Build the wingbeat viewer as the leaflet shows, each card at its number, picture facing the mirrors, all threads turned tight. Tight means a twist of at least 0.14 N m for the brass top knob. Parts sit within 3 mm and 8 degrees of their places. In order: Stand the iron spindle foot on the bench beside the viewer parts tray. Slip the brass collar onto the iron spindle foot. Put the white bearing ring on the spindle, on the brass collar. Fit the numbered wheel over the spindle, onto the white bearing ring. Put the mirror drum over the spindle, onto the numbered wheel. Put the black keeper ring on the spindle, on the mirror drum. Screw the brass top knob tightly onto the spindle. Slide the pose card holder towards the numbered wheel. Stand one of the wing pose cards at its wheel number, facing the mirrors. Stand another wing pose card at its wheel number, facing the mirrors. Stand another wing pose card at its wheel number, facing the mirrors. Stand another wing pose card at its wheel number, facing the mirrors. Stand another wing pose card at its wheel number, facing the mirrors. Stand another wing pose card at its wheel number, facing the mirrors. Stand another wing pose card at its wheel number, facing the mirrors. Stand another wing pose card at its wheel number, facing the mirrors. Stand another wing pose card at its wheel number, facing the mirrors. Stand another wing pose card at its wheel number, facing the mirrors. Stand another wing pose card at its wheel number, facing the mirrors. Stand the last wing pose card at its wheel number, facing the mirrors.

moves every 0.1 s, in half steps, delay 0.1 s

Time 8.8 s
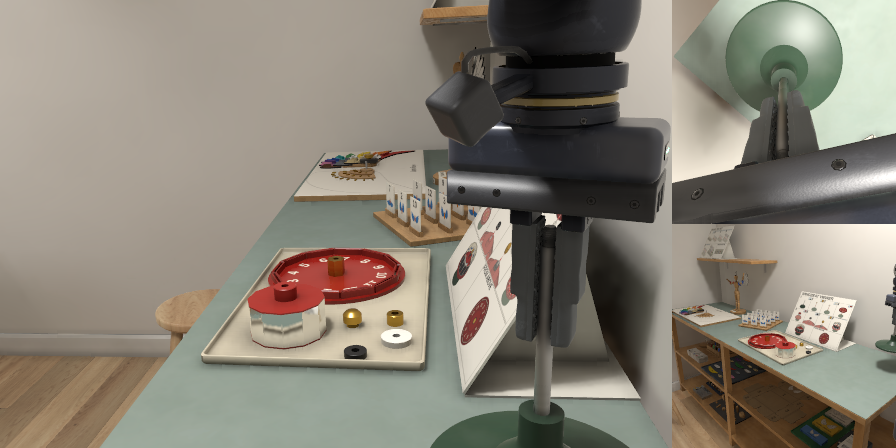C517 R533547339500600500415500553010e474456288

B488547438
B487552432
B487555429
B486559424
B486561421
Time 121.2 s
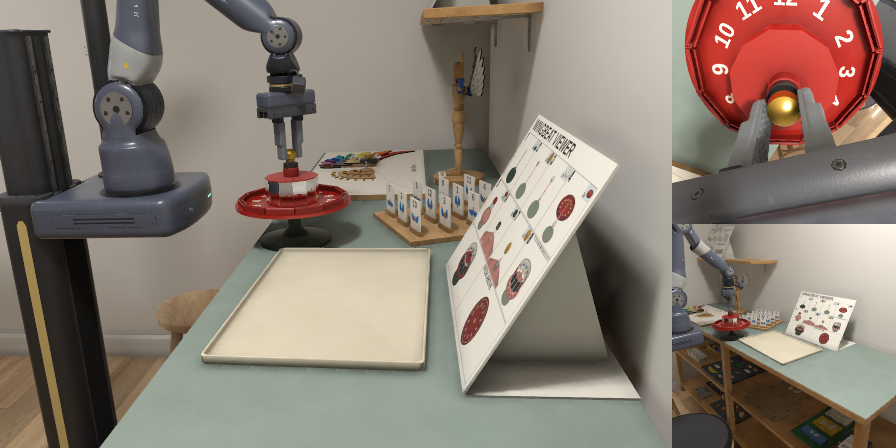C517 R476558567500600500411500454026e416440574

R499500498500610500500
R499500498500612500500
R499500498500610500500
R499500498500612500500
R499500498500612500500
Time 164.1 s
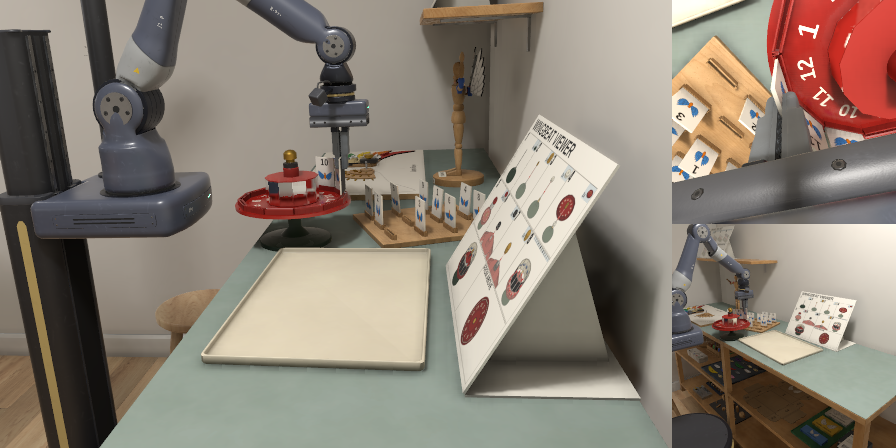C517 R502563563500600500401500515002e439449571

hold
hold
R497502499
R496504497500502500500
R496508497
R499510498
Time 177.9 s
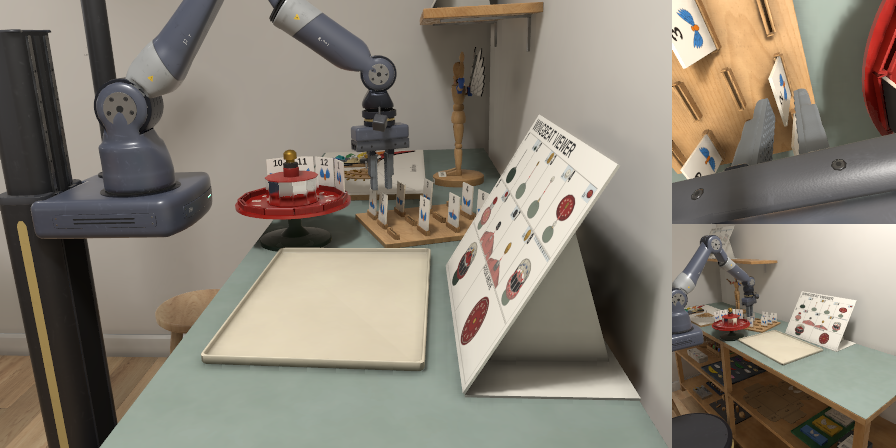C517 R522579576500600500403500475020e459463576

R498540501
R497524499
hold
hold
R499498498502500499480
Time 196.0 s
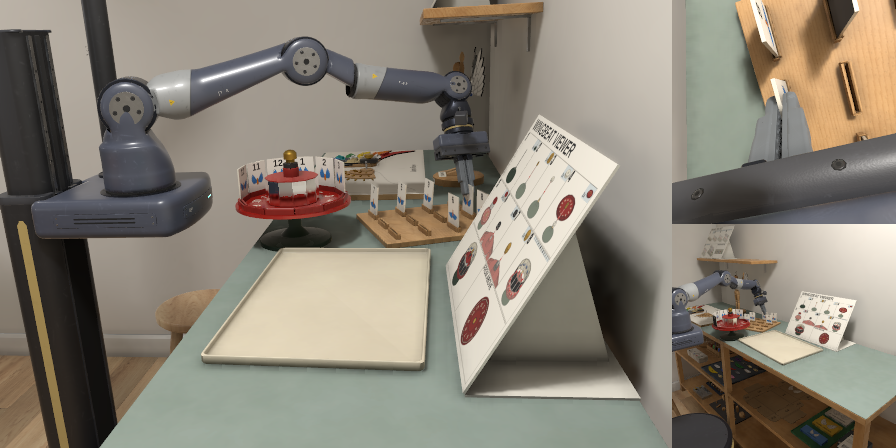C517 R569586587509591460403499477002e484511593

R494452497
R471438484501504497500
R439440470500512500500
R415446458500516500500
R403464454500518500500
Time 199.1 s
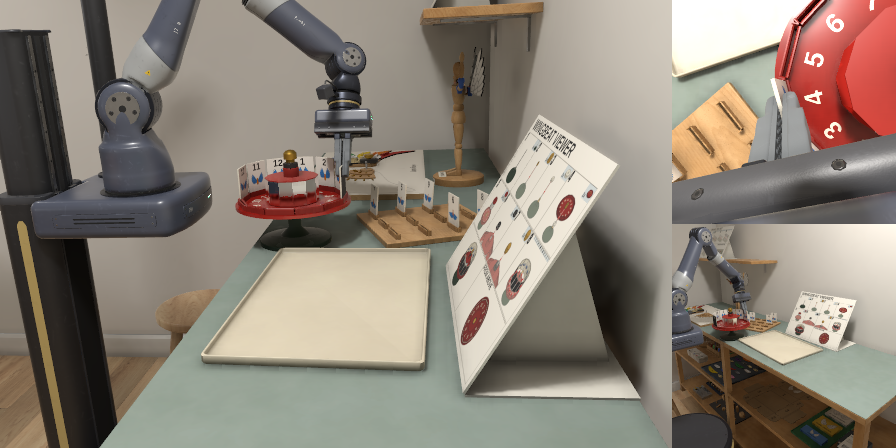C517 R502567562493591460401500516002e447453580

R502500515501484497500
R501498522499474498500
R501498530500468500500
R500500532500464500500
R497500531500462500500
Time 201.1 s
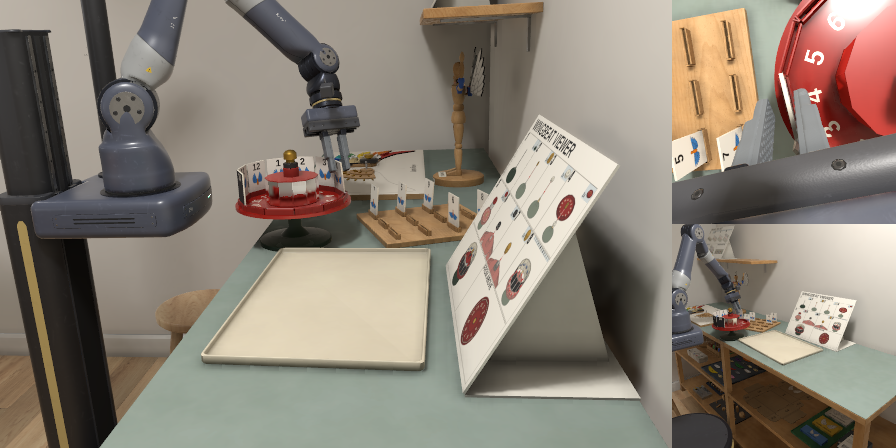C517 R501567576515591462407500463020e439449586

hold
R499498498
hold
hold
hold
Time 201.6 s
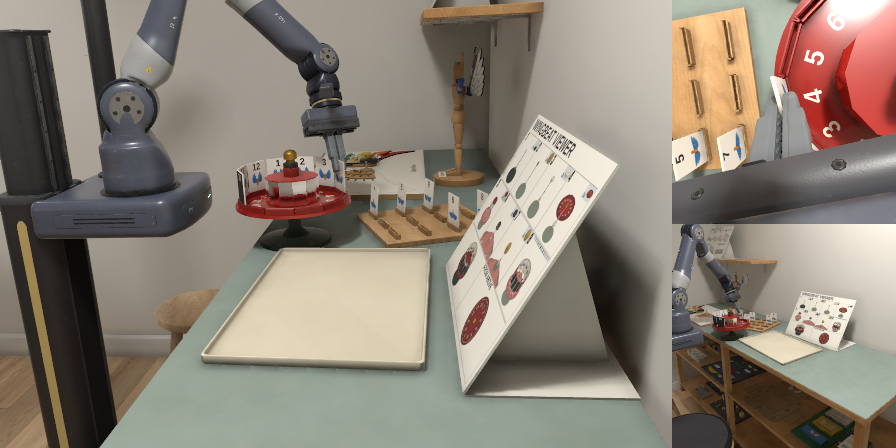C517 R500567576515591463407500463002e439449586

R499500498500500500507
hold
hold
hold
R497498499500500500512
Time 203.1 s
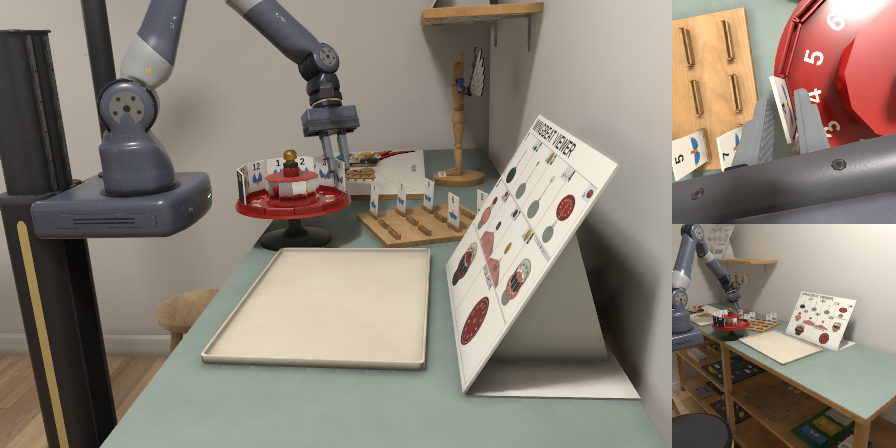C517 R500567576515591462407500463020e439449586

hold
hold
R499480498
R499456498
R500430500
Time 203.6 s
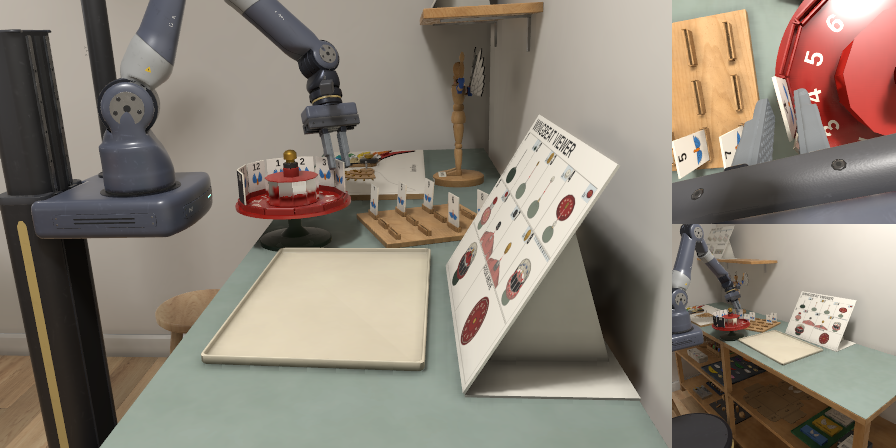C517 R501564576515591462407500463020e438448585

R504420503
R528452517509502504500
R551500533520506507500
R567538542524508510500
R569554546524506510500
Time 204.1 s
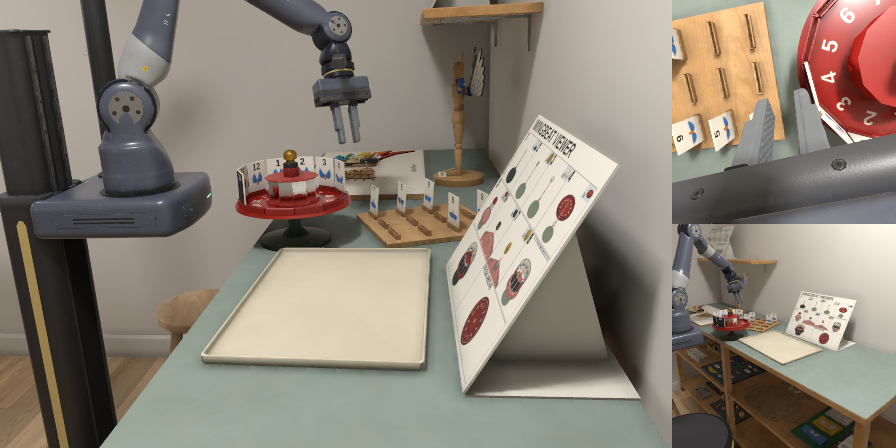C517 R510556582510596473406500466020e439449585

R569560546525506507500
R568560544526508506500
R566558543525508507500
R562554541522506506500
R547540531518504504500
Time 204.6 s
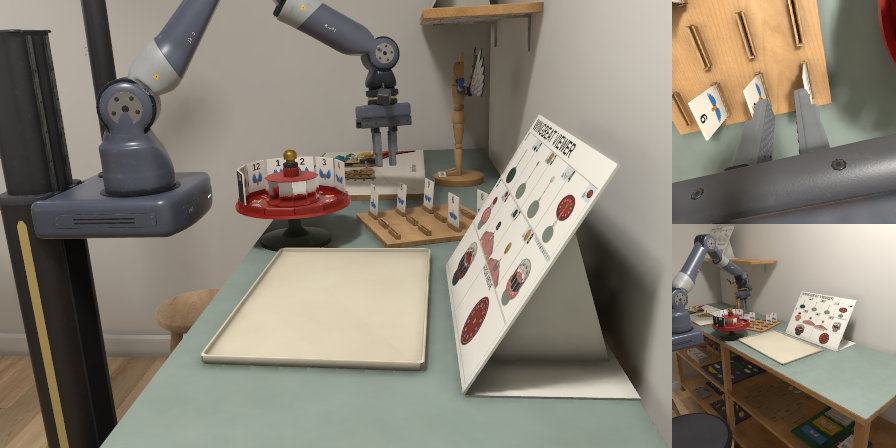C517 R527571594501600492404499472020e456461586

R531526519513504502500
R515512510507502501500
hold
hold
hold
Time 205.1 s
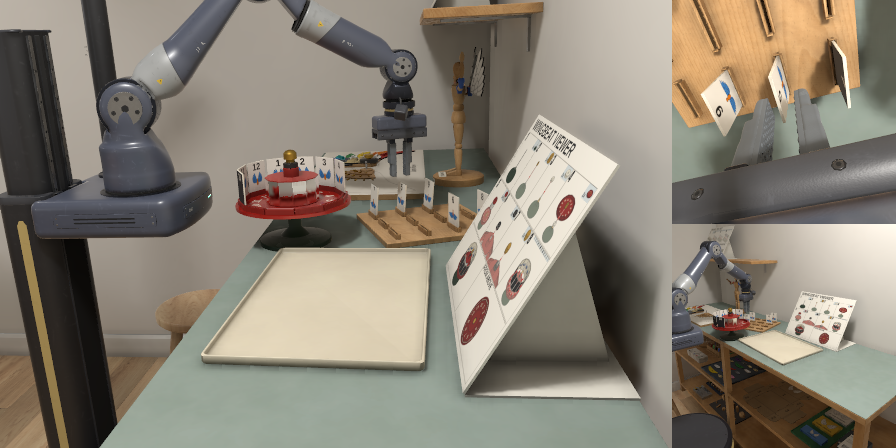C517 R533576598500600500404500474020e464470587

R497520504500504500500
R497540506500506500500
R498548505500504500500
R498540501
R497524499
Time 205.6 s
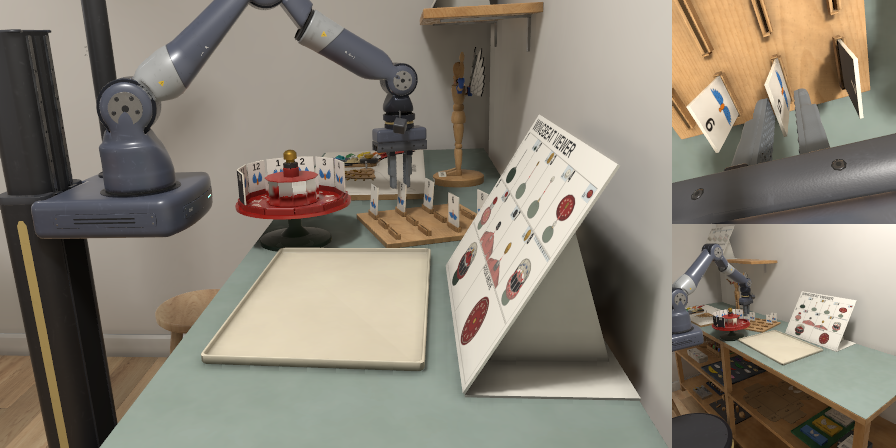C517 R533584599499600500403499476020e467473588

hold
hold
R497498499500502500480
hold
hold
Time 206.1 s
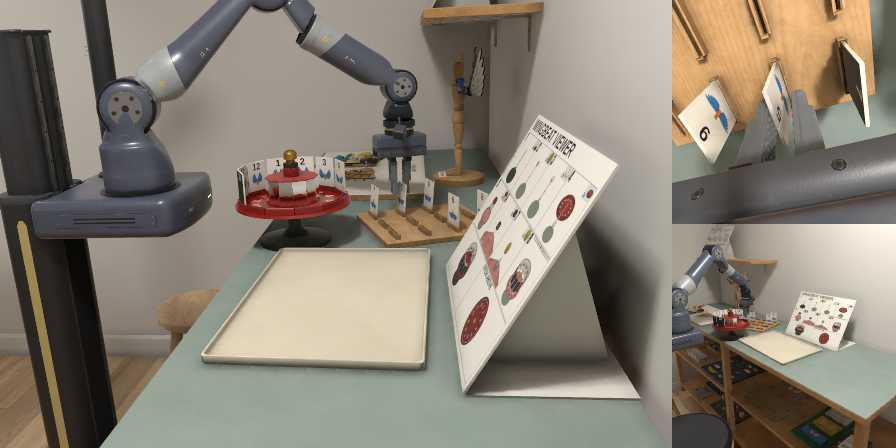C517 R533586599500600500403499477007e468475588

hold
hold
hold
R498478497
R496456493
R487438477501506497500
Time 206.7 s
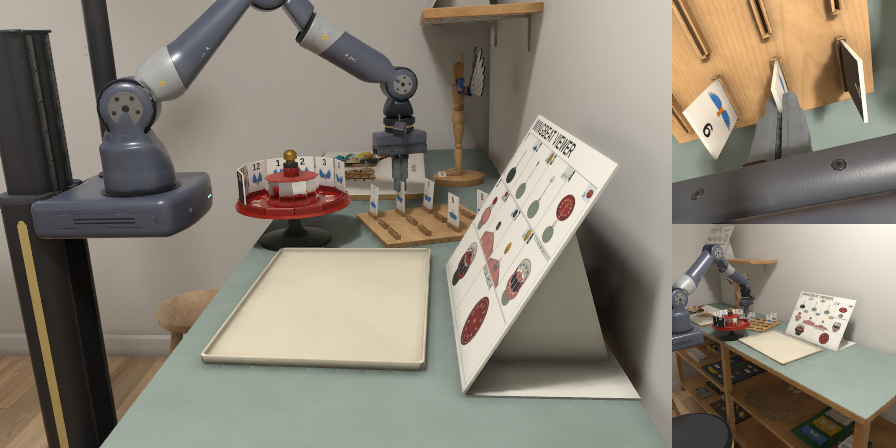C517 R533582599500600500403500477002e466472587

R476436458500512500500
R465442437500518500500
R456456422500522500500
R452460415500526500500
R452462415500526500500
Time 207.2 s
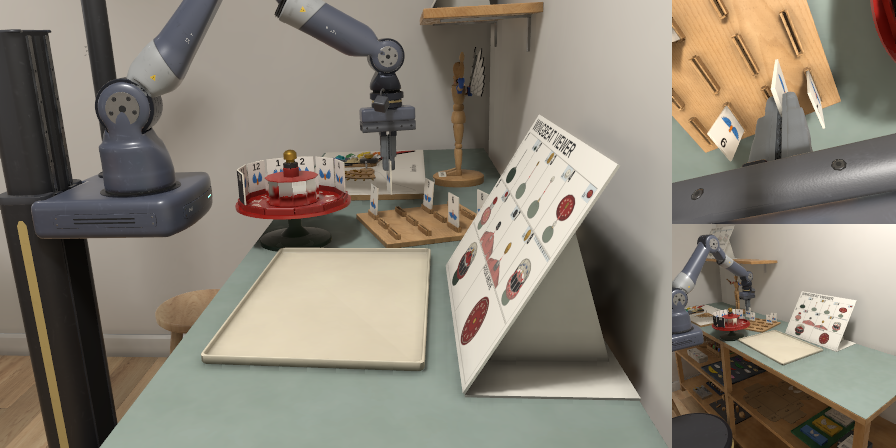C517 R524568582500600500400501495002e455460578

R451464413500524500500
R448468419498524501500
R435480438499520503500
R425494457500514500500
R434506480500508500500
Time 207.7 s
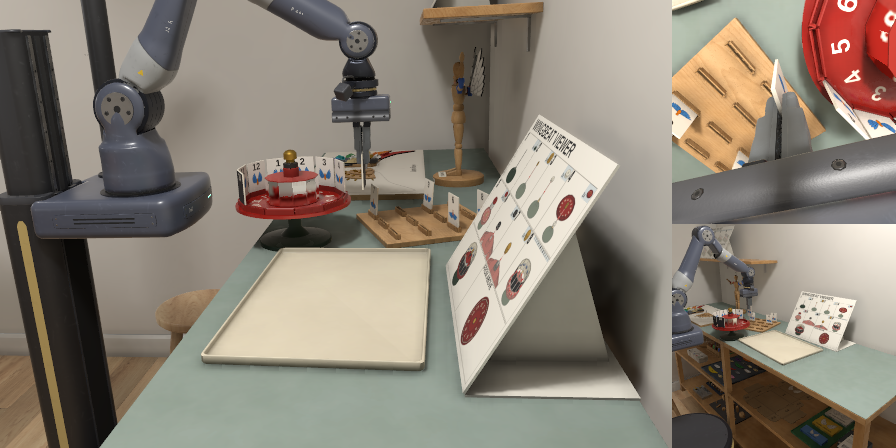C517 R508562563501600500401500514002e442451570

R452510497
R476508502
hold
R498498501
hold
hold
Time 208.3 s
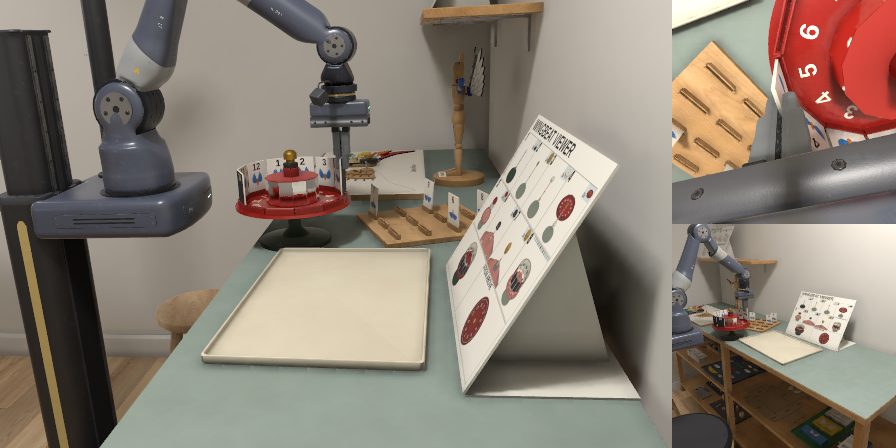C517 R502563563500600500401500516002e439449570

hold
R497502499
R497504502
R497508502
R498510501
R499510498
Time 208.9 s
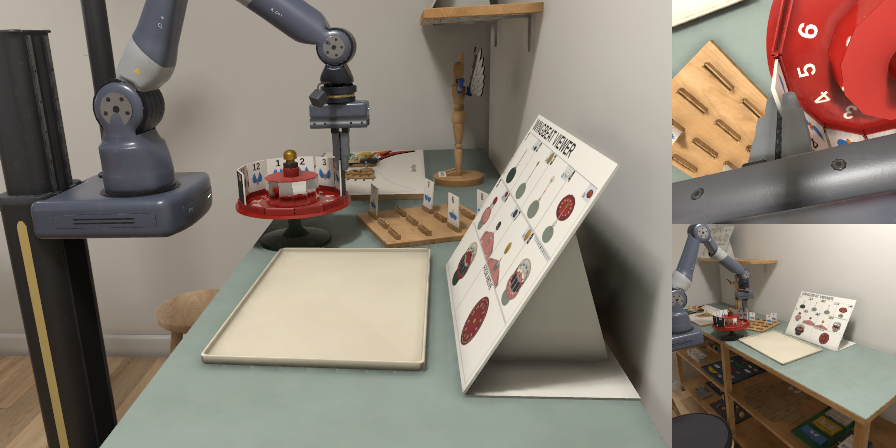C517 R502565563500600500401500516002e440449570

R499510498
R499510498
R497510499
hold
hold
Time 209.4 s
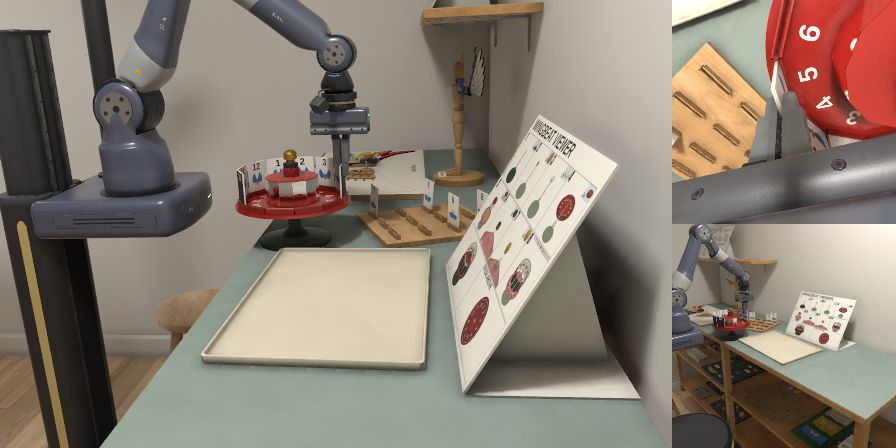C517 R502568563500600500401500516002e441450570

hold
R499500507500492500500
R502500515500484500500
R501498522500474500500
R500498528500466500500
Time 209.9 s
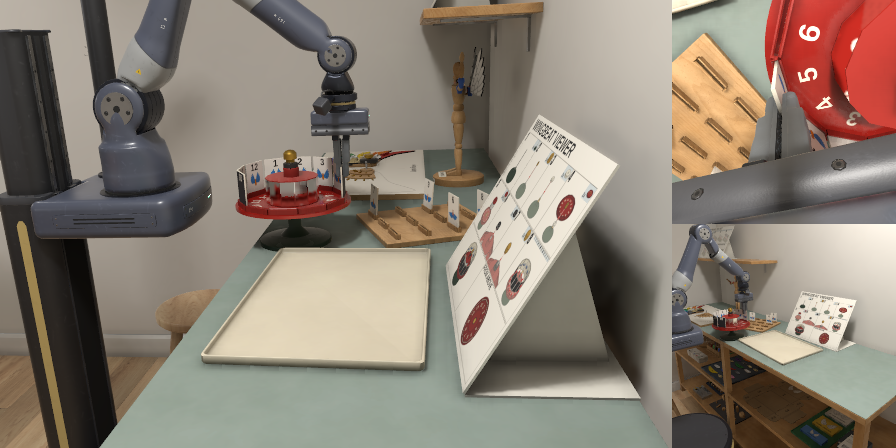C517 R502568566500600500400500504002e442450571

R498498533500462500500
R495500535500462500500
R493500532502464499500
R492498530502466499500
R492498523500474500500
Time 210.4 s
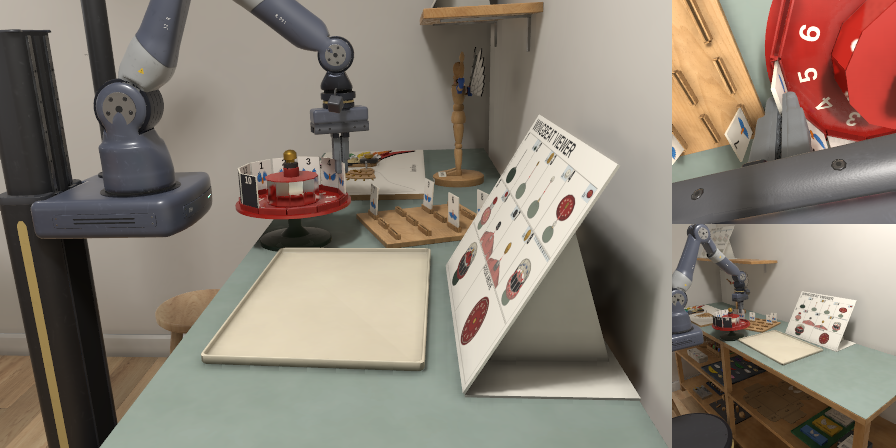C517 R501568574500600500404500473002e441450575

R493500516500482500510
R495500507500490500507
R498498501
hold
hold
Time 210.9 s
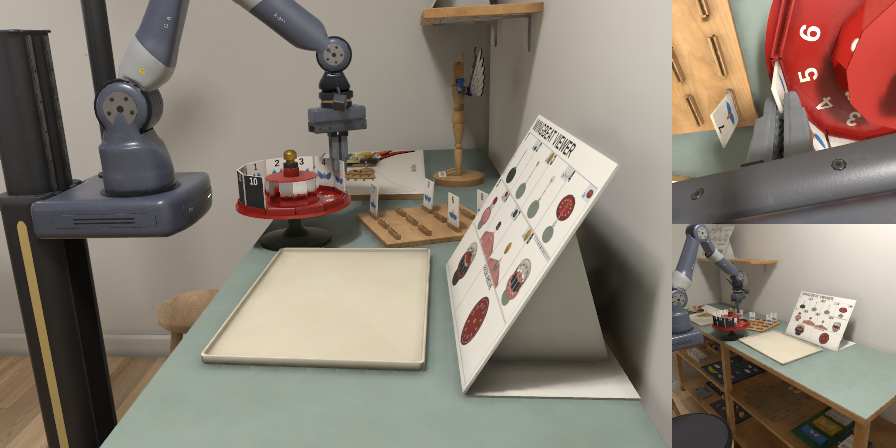C517 R500567577500600500408500462008e440449576

hold
R497500499500500500512
hold
hold
hold
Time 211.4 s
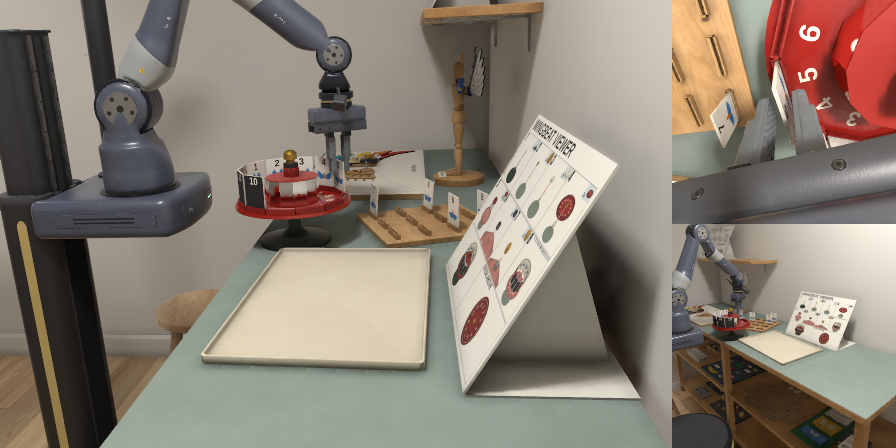C517 R500568577500600500408500462020e440449576

hold
hold
hold
hold
hold
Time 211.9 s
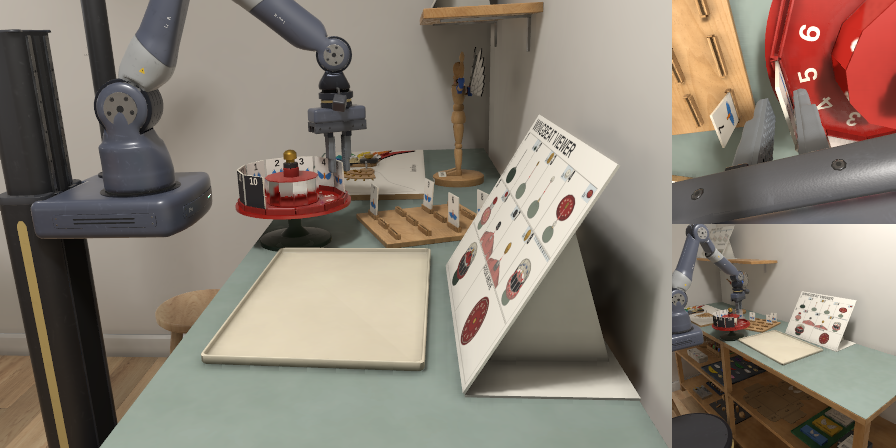C517 R500568577500600500408500462020e440449576

hold
hold
hold
hold
hold
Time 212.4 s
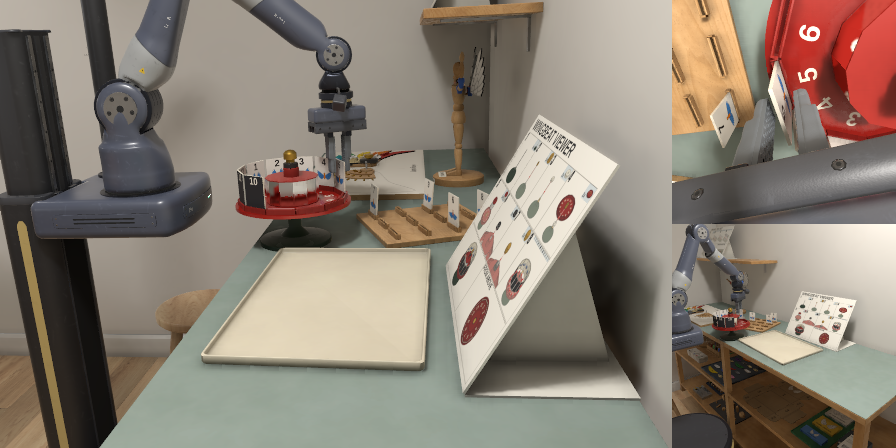C517 R500568577500600500408500462020e440449576

hold
hold
hold
R499478498
R502458499
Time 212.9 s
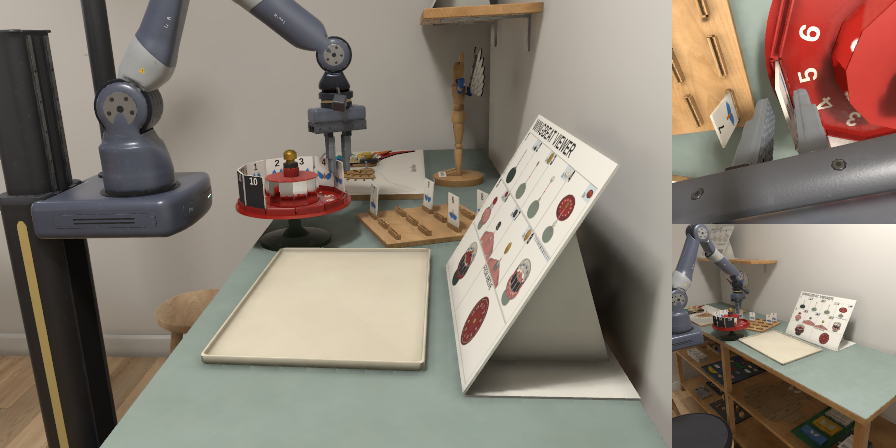C517 R500567577500600500408500462020e440449576

R516442496
R535444492500502500500
R559478487500504500500
R581516484500506500500
R593534482500506500500
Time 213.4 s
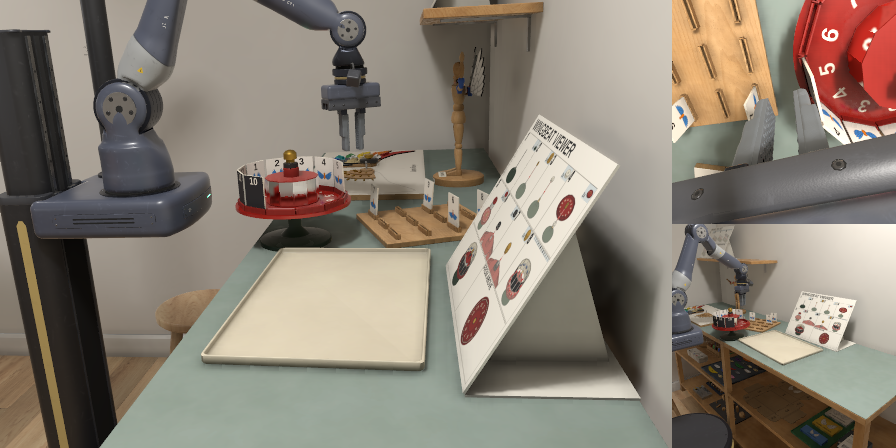C517 R510557575500600500407500464020e439449576

R593536482502506499500
R592536480502506499500
R590536481499506498500
R591534483499506498500
R591534483499506498500
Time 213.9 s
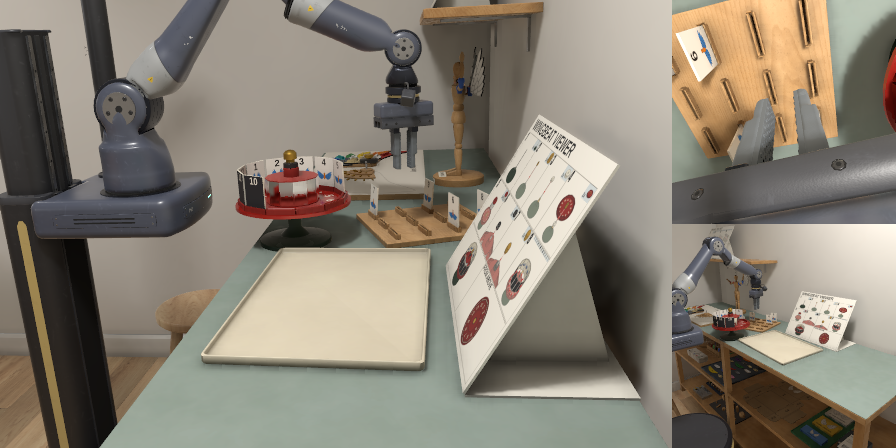C517 R536567570500600500405500469020e461465573

R587532483
R582532483502504499500
R562522488501504497500
R541514491499504498500
R520504495
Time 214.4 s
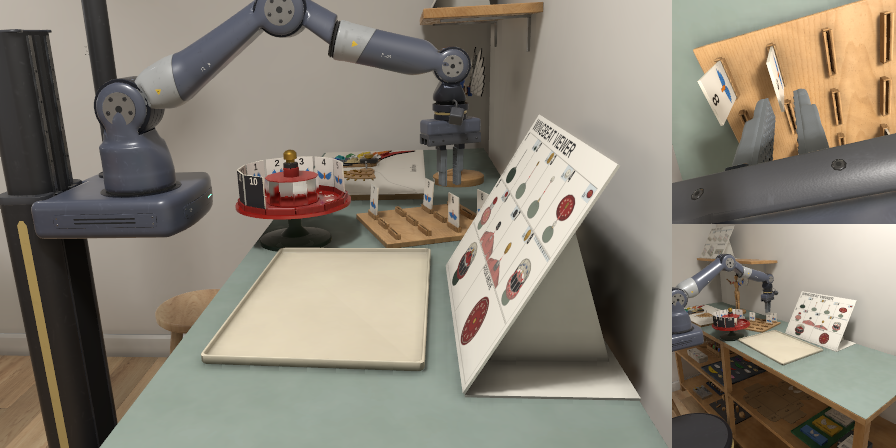C517 R558575567500600500404500473020e478490571

hold
hold
hold
R494518497500502500500
R490540494500506500500
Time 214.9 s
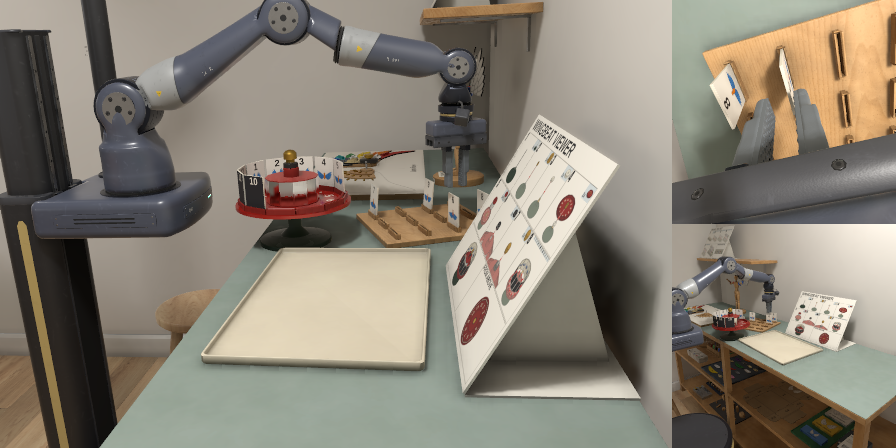C517 R558577566500600500403500474020e479491571

R493546495
R496540497
R497524499
hold
hold
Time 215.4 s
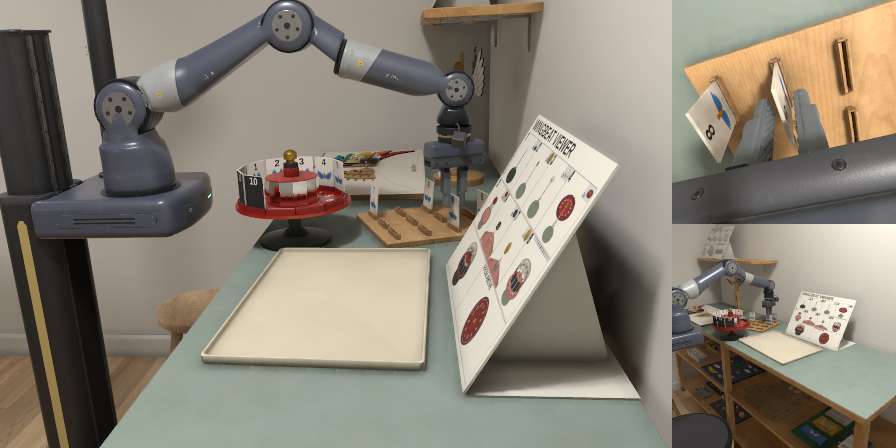C517 R558586566500600500403500476020e480494570

R498498501500500500480
hold
R499500498
hold
hold
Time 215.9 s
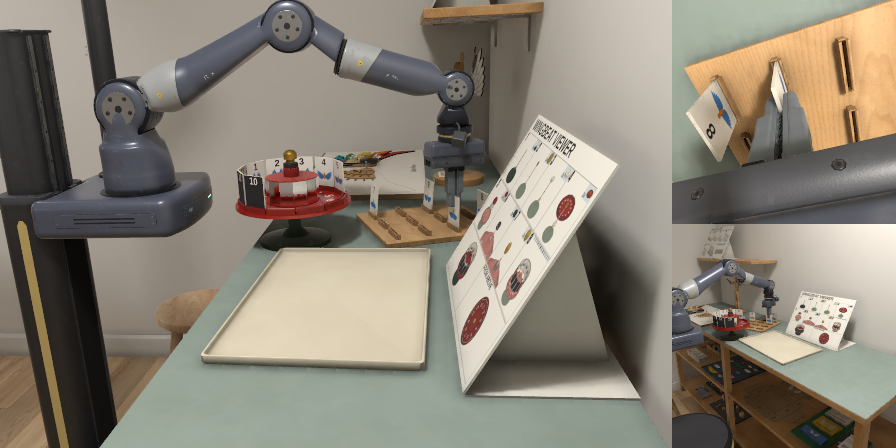C517 R558586566500600500403500476002e480494570

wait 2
R497478499
R493454499
R471438498501506497500
R446434494500514500500
R419442491500520500500
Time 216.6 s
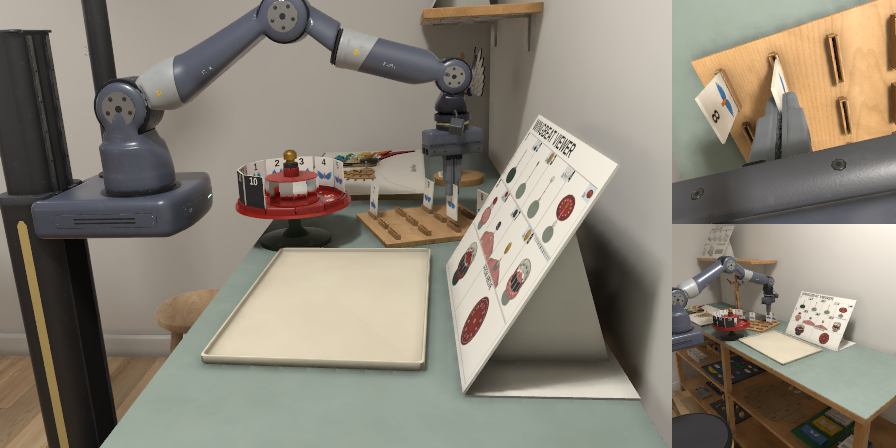C517 R554576565501600500402501480002e474482570

R406456491500524500500
R398462491500526500500
R397462489501526502500
R396464490501526502500
R397468492501524502500
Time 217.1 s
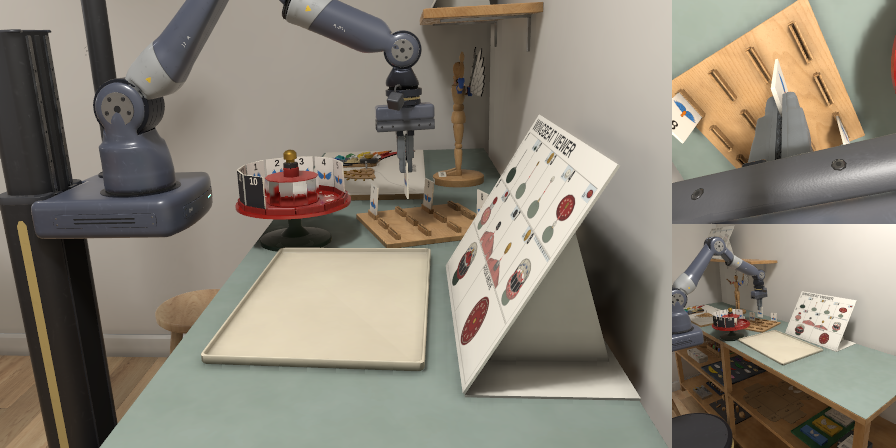C517 R528565563501600500400501503002e454459570

R398482498501518502500
R402496502499512503500
R422506505498506501500
R448510506500502500500
R474508503
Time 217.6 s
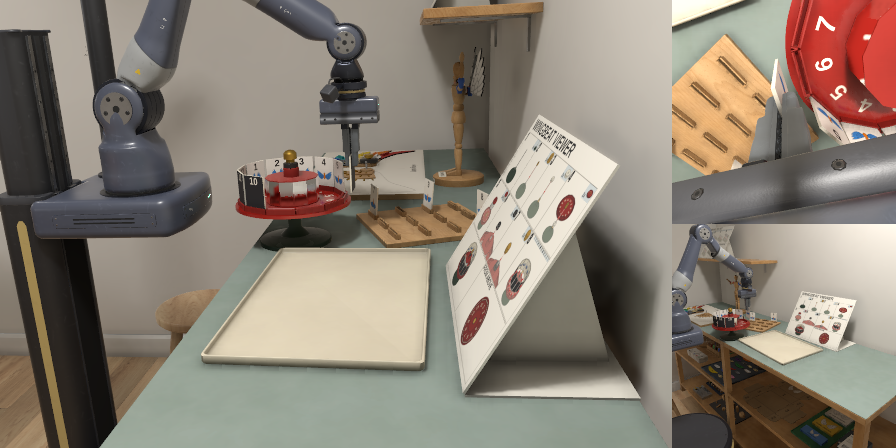C517 R505562563501600500401501515002e441450570

hold
hold
hold
hold
hold
R498500501
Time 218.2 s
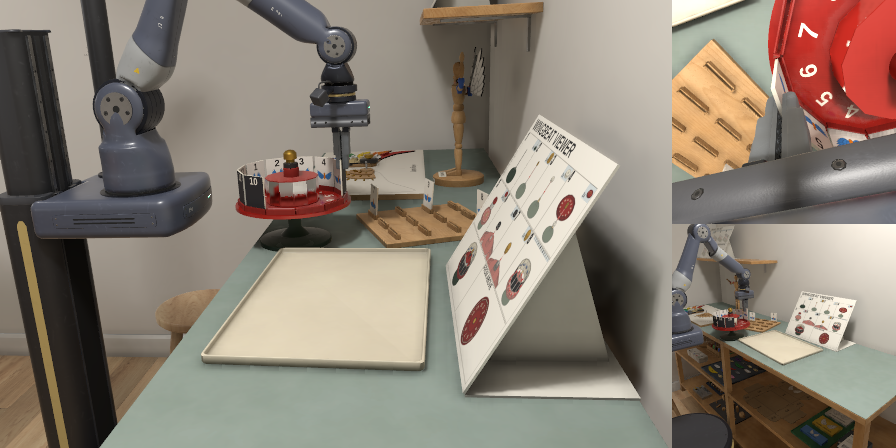C517 R502563563500600500401500515002e439449571

R497502502
R497504502500498500500
R497508502
R498510501
R500510500
R499510498
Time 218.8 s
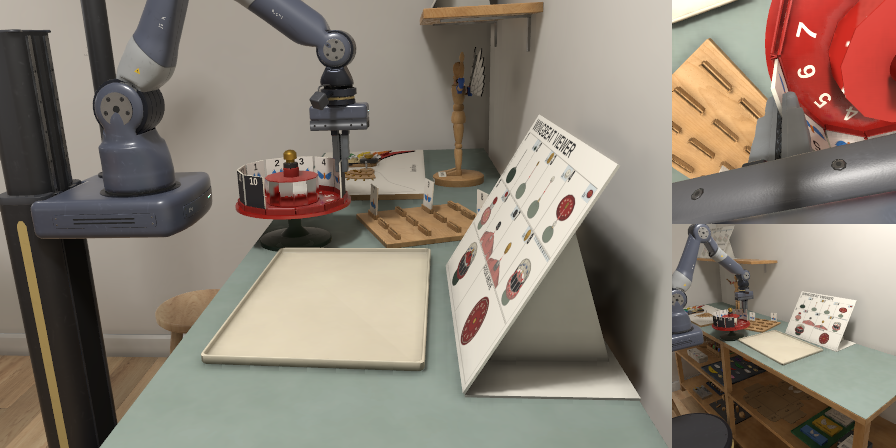C517 R502565564500600500401500514002e440449571

R497510499
R497506499
hold
hold
R499500507500492500500
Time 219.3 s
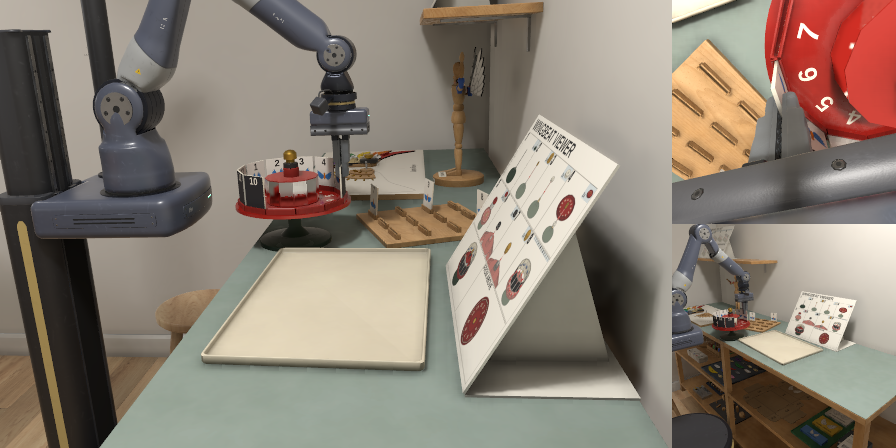C517 R502567564500600500401500514002e441450570

R501500513500484500500
R501498522500476500500
R500498528500468500500
R497498531500464500500
R495500532502464499500
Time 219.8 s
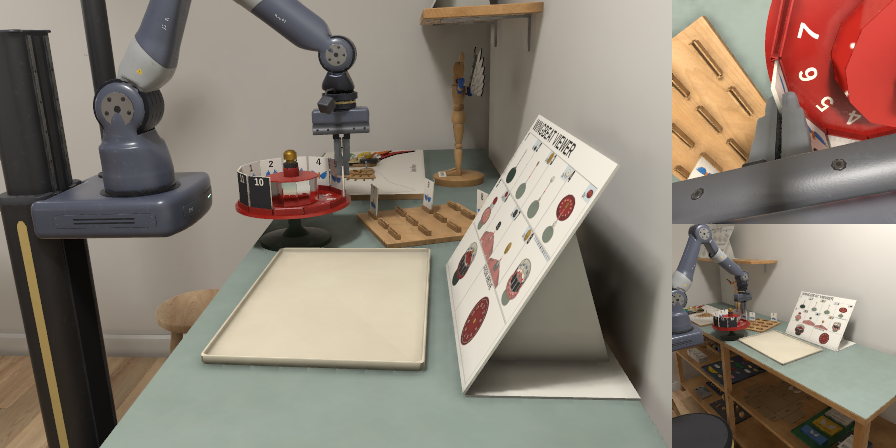C517 R502567568500600500400500497002e442450573

R493500532502464499500
R491498528500466500500
R491498521500474500500
R493498516500482500510
R495500507500490500507
